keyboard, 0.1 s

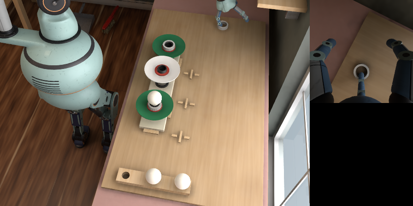R 368 1119 1322, 51 85 15, -17 26 -95, 131, tips 0 -74 147, 63 37 146, -64 37 146. Base. Camera 1187, -1 81 59, 100 1 0

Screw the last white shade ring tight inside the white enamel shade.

> a9 f1 s2 j1
